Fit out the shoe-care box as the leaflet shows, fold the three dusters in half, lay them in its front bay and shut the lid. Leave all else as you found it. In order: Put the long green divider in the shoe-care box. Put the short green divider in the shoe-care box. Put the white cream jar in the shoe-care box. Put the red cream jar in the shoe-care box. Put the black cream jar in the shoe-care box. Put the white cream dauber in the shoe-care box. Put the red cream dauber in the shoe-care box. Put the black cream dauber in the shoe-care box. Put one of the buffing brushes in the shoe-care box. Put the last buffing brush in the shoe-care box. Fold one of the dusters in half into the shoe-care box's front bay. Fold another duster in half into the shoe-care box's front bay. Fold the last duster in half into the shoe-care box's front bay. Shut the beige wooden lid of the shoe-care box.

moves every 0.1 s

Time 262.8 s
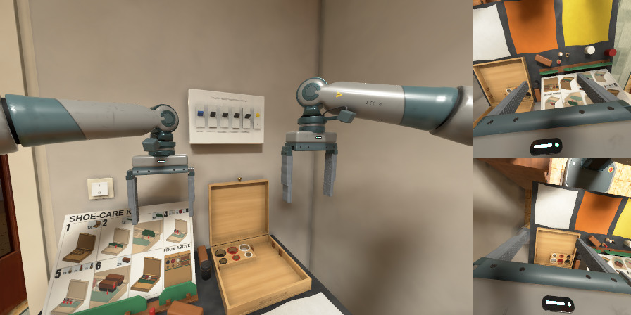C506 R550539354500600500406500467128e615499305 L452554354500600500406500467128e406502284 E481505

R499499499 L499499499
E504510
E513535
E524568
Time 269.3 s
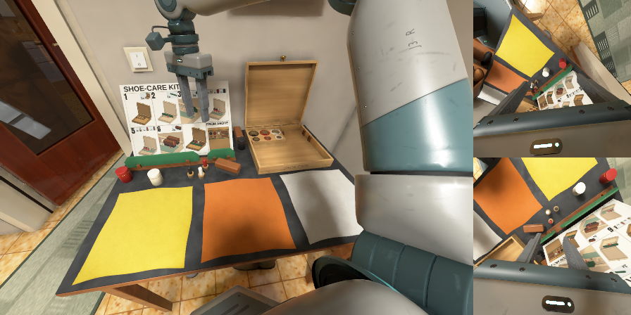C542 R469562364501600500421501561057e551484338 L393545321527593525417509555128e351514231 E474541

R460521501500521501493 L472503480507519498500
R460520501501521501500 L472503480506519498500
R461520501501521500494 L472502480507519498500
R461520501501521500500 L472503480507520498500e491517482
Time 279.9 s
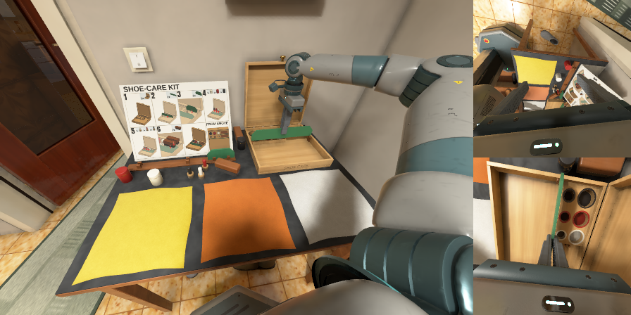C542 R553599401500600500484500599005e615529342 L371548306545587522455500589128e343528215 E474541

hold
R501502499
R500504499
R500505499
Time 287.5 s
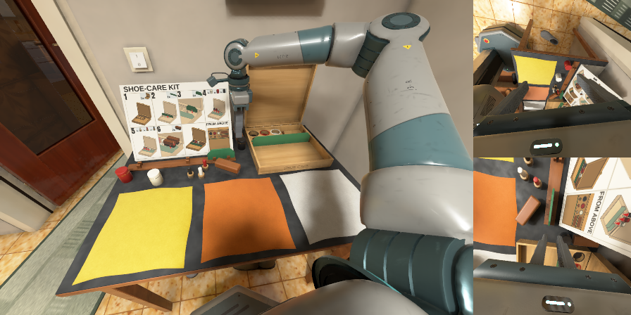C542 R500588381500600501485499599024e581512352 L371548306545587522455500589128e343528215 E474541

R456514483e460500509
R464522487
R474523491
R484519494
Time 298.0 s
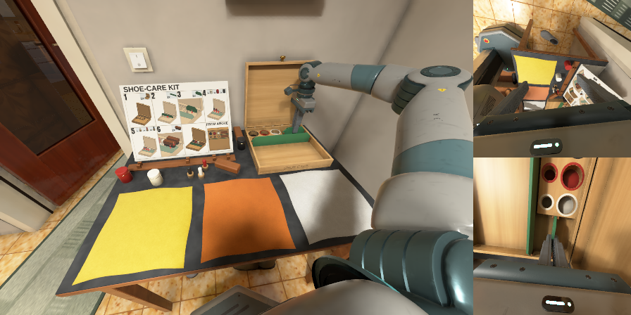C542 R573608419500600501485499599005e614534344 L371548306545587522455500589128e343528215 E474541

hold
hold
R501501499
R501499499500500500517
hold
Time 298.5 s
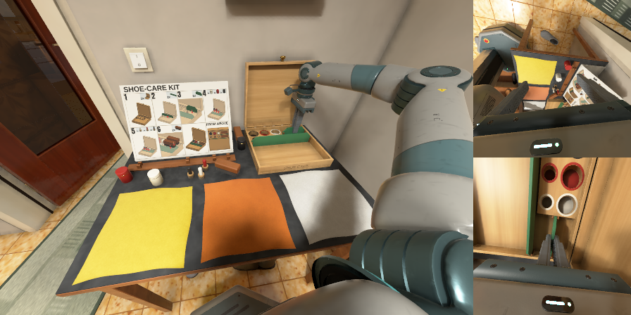C542 R573608419500600500485500599022e614534344 L371548306545587522455500589128e343528215 E474541

hold
hold
R500497499
R500494499
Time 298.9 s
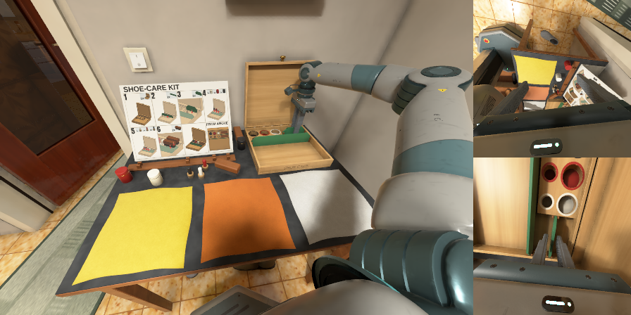C542 R573608418500600500485500599022e614534343 L371548306545587522455500589128e343528215 E474541

R500488499
R499479499
R500471499
R500472499
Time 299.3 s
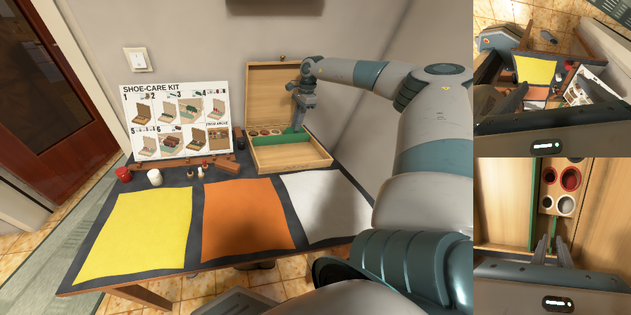C542 R573602418500600501485499599022e614532343 L371548306545587522455500589128e343528215 E474541

R500477499
hold
R500493499
hold
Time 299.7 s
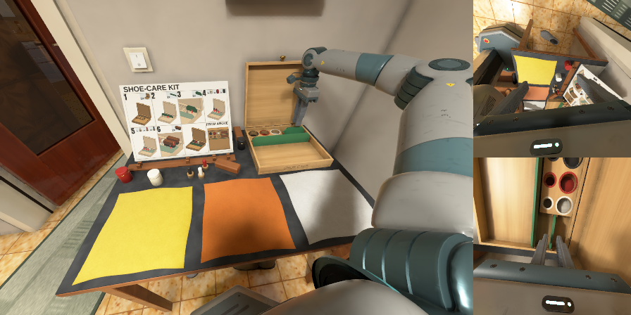C542 R573597418500600501485499599022e614531343 L371548306545587522455500589128e343528215 E474541

hold
hold
R499495494
R497491488500500500506
R494483477
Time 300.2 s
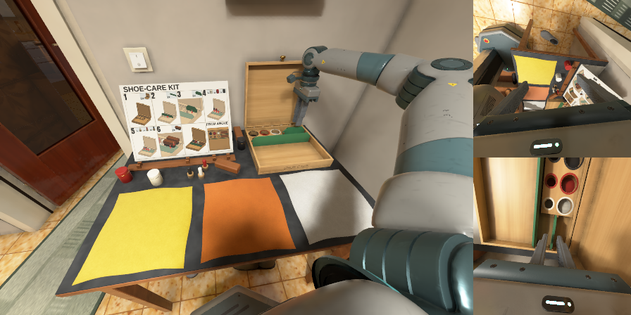C542 R572595417500600500485500599028e615530342 L371548306545587522455500589128e343528215 E474541

R490477469500499500504
R482475464500496500500e510490489
R474479464501492499500e505489492
R463486467501487498500e496488499
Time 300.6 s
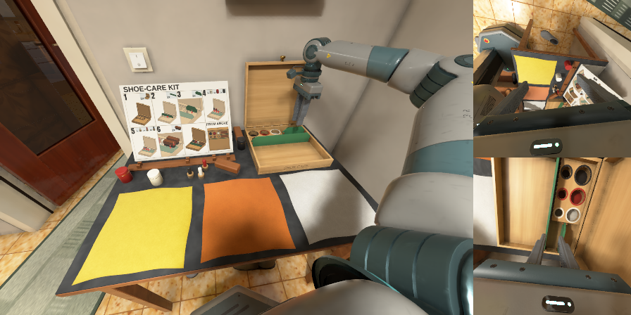C542 R567588407500600501481499598032e619528338 L371548306545587522455500589128e343528215 E474541

R454492470502483498504e489489505
R449495472502481498500e483488509
R448496473502480498503e479487511
R448496474502480498500
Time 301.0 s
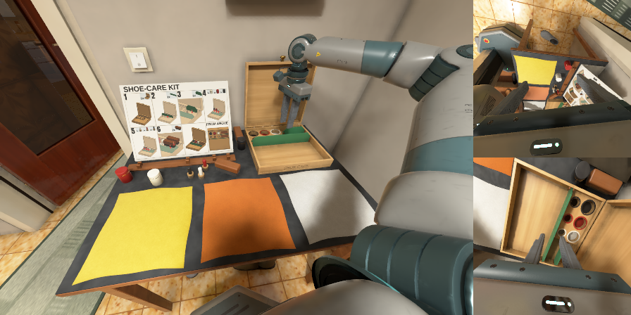C542 R551586397503600505461497592039e615524340 L371548306545587522455500589128e343528215 E474541

R448497474502479497500
R447497474502479497500
R447497474502479498505e468485514
R447497474502480498500e467484513
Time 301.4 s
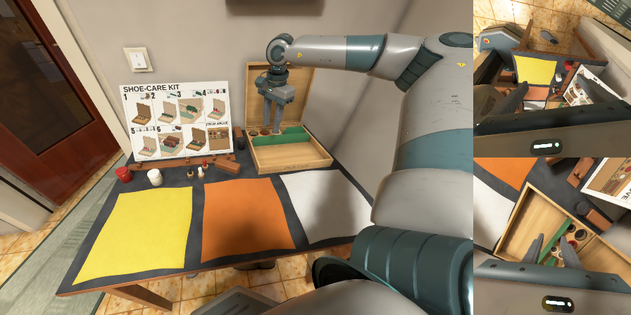C542 R534586389505600508440496580044e606519344 L371548306545587522455500589128e343528215 E474541

R447497474503480498500e465484512
R447497474503479498500e462485512
R448497475502479498504e460486512
R448497475502479498500e457487512
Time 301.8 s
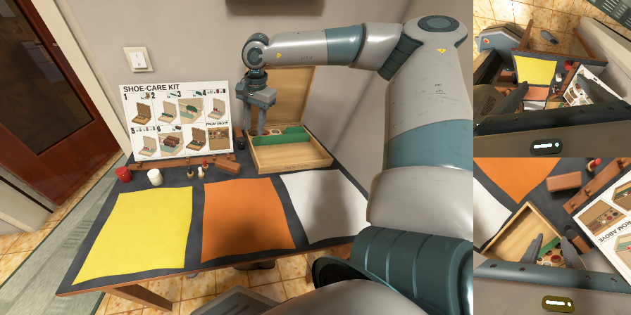C542 R516585380506599513423496563048e594513348 L371548306545587522455500589128e343528215 E474541

R447497475502480498503e456487511
R447498474503480498500e454488510
R447497474503480498500e452488508
R447497474503479498500e451489507
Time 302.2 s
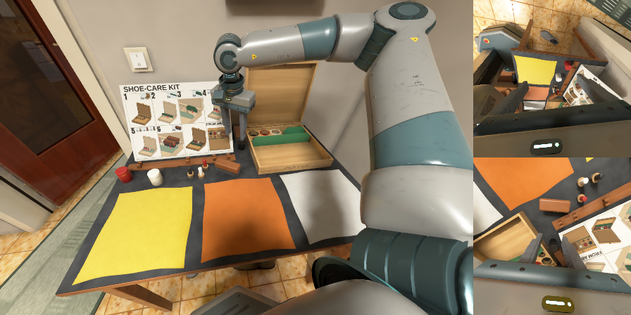C542 R498584372505598517410497543051e579509351 L371548306545587522455500589128e343528215 E474541

R448497474502479498504e450490505
R448497475502479498500
R448498475502480498500
R446499476502483499500
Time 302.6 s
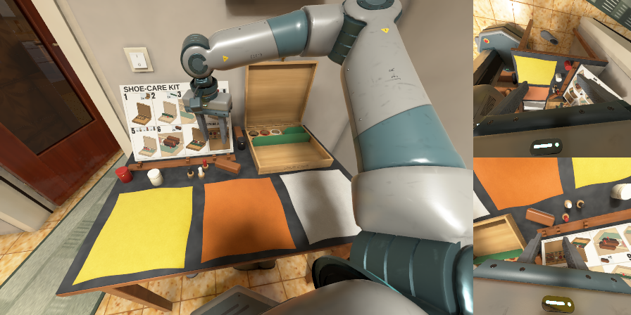C542 R480583364504598521402499520055e562505352 L372548306545587522455500589128e343528215 E474541

R446501477502485499500e446496499
R445502478502488500500e446498497
R446504479502489500500e446500496
R446505480501490501500e446503495
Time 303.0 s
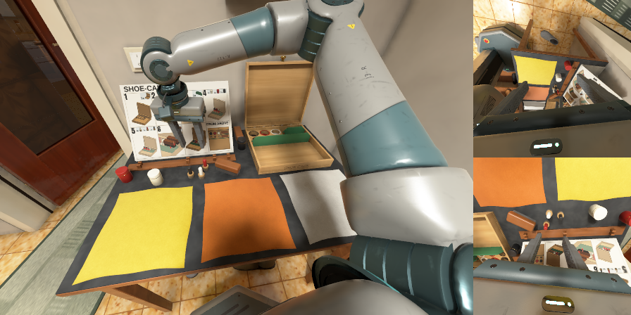C542 R462584356502597524400500505055e544504351 L372548306545587522455500589128e343528215 E474541

R445505480501490501500
R445505480501491501500
R445505480502491501500
R447507480502491501500
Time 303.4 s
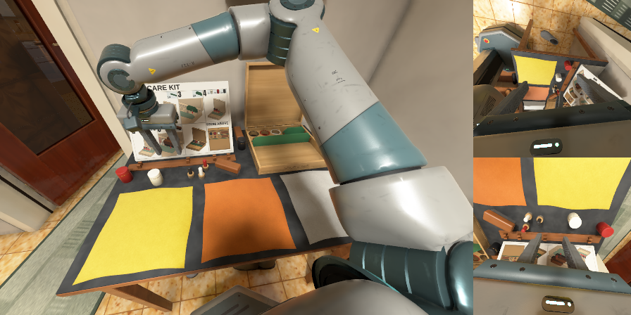C542 R443586350499597525400500494055e527505348 L372548306545587522455500589128e344528215 E474541

R451510481501492501500
R463520486501493501500e463514492
R477528491
R489529496
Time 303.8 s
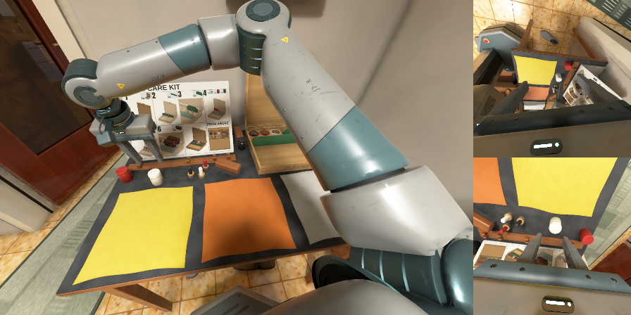C542 R429592345497597526401500486055e514509345 L372548306545587522455500589128e344528216 E474541

R496524498
R500514499
hold
hold
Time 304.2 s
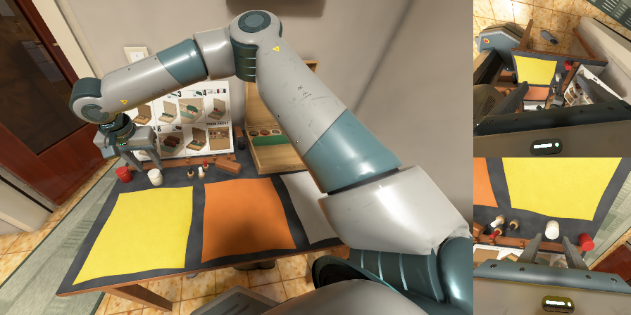C542 R428598344496597526401500485055e511513346 L372548306545587522455500589128e344528216 E474541

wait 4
R502499500
hold
hold
R502499500
hold
hold
R501501499
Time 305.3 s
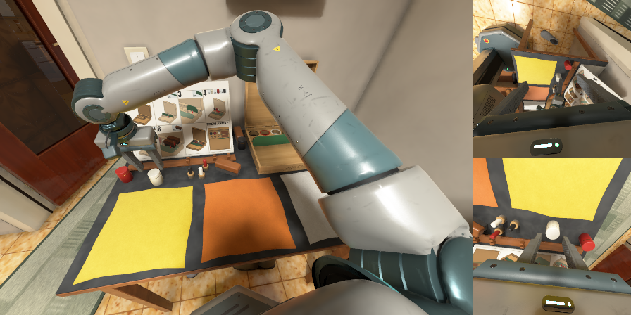C542 R428599344496597526401500485055e512513346 L372548306545587522455500589128e344528216 E474541

R501504499
R501510499
R501515499
R502518499
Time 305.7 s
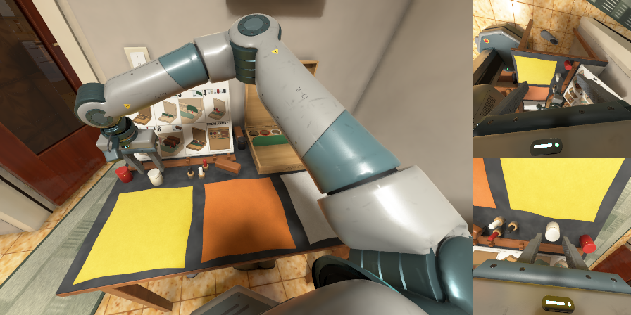C542 R428601344496597526401500485055e511514347 L372548306545587522455500589128e344528216 E474541

R502518498
R502515498
R501510499
R501505500
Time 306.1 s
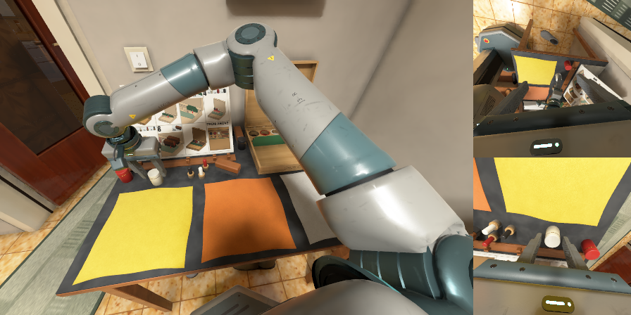C542 R429607344496597526401500485055e510517348 L372548306545587522455500589128e344528216 E474541

hold
R501500499
R501499499500500500470
hold
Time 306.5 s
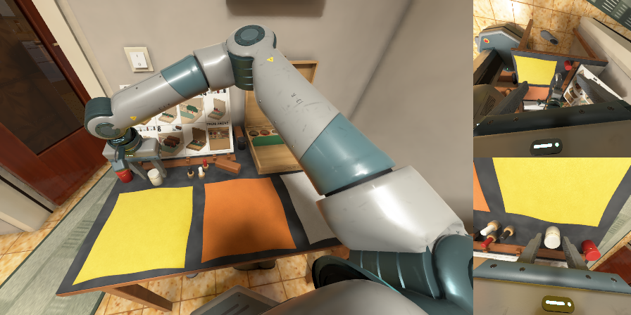C542 R429608344496597526401500485055e510518348 L372548306545587522455500589128e344528216 E474541

hold
hold
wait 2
R501493500
R501486500
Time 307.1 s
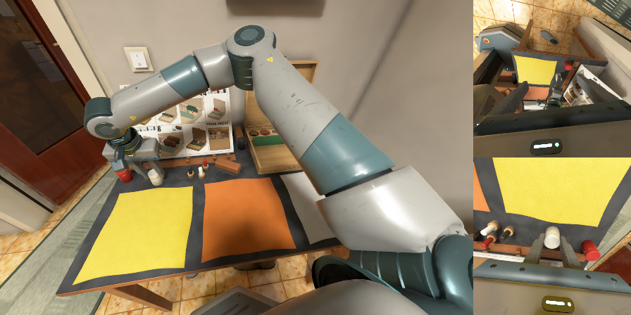C542 R429607344496597526401500485039e510517348 L372548306545587522455500589128e344528215 E474541

R502472500
R504460501
R510453505e515476495
R518452511e523475498
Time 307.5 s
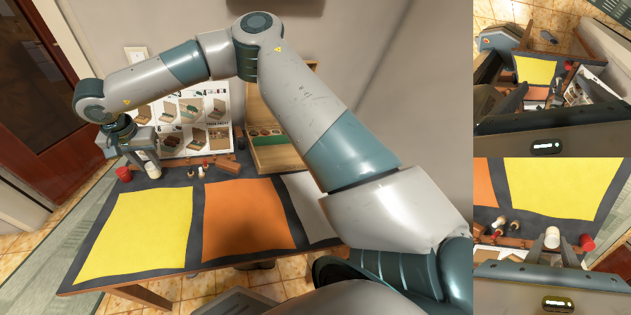C542 R430596344496596526401500485039e513512346 L372548306545587522455500589128e344528216 E474541

R527458516
R535466520
R542479523
R547489525
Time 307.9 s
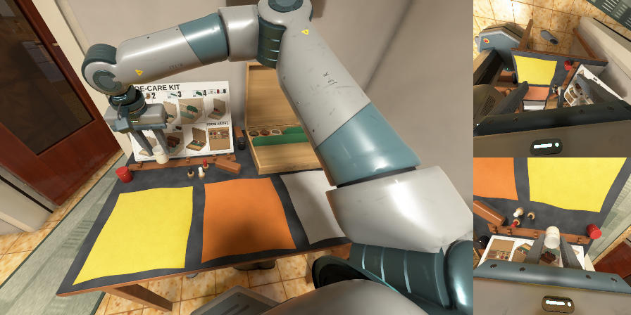C542 R439585351496596526401500485039e526506348 L372548306545587522455500589128e344528216 E474541

R551496526
R552498527e550503511
R552498527e551503509
R552498527e550504507
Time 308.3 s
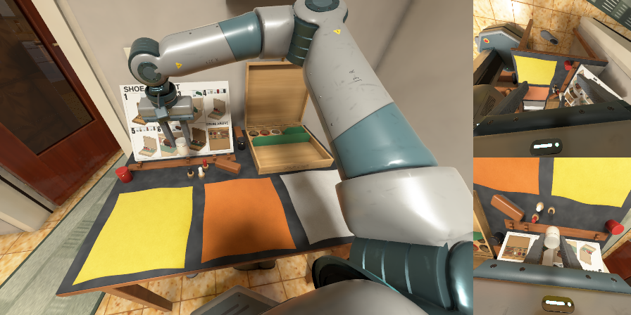C542 R456584360496596526401499485039e543506352 L372548306545587522455500589128e343528215 E474541

R552499527e550507506
R552499527e550508504
R552499527e550509502
R552498526e549510500
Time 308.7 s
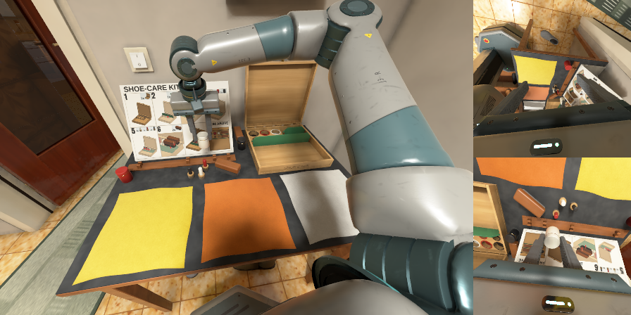C542 R473584369496596526401499485039e561508354 L372548306545587522455500589128e343528215 E474541

R552499526e549511499
R552499526e548512497
R552498527e547513496
R552498527e545513494
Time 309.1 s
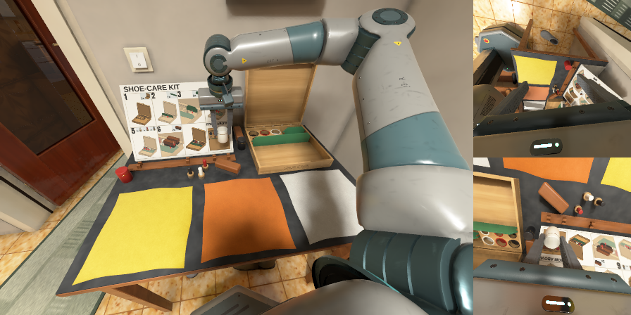C542 R490583378496597526401500485039e578512353 L372548306545587522455500589128e343528215 E474541

R552498527e543514493
R552499527e542514491
R552499527e540515490
R552499527e538516490
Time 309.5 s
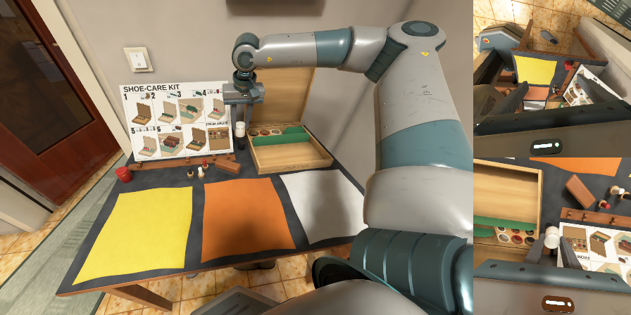C542 R507583388496597526401499485039e593516350 L371548306545587522455500589128e343528215 E474541

R552499527e536515489
R551499526e533514489
R551499526e531514488
R551498526e529514488
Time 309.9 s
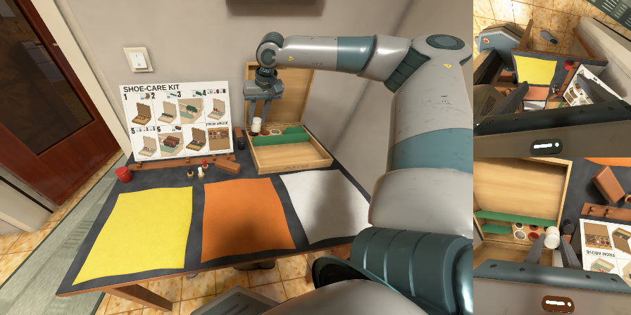C542 R524583397496597526401500485039e605522346 L371548306545587522455500589128e343528215 E474541

R552498527e527514488
R551498527e524513489
R548501529e518512492
R543504532e512511495
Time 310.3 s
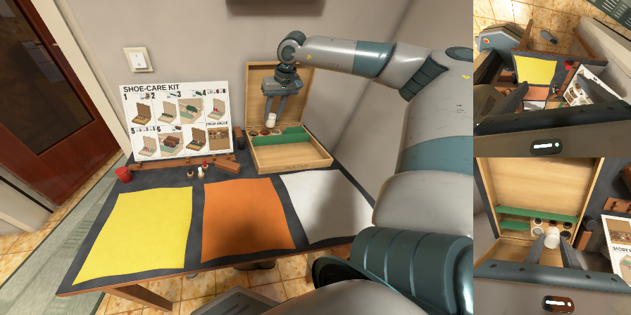C542 R540583407496597526401499485039e614526342 L371548306545587522455500589128e343528215 E474541

R535511536e503510501
R526518537
R516528529
R508535518
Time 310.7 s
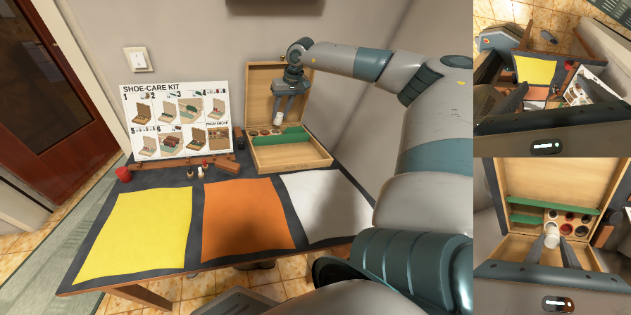C542 R550589418496597525401500485039e614530342 L371548306545587522455500589128e343528215 E474541

R503533508
R501525502
R500514500
hold
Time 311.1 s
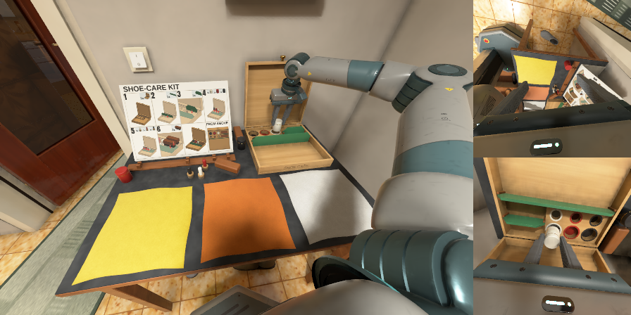C542 R551598421496597526401500485039e614533343 L371548306545587522455500589128e343528215 E474541

R500501499
hold
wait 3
R499498499
hold
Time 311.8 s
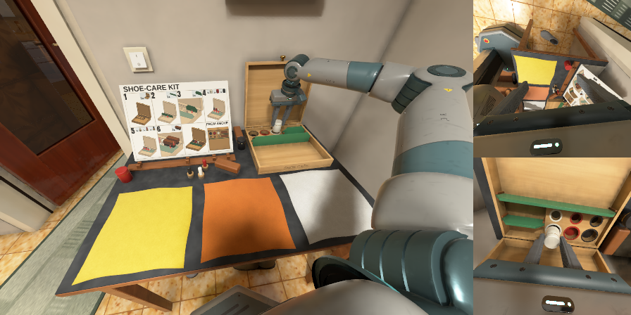C542 R551599421496597526401500485039e615534343 L371548306545587522455500589128e343528215 E474541

hold
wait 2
R500500499
R499500499
R499501499
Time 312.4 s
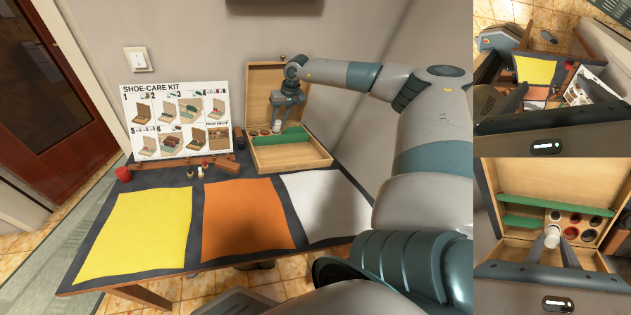C542 R550599421496597526401500485039e614534343 L371548306545587522455500589128e343528215 E474541

R498501500
R499501500
R499502499
R500504499
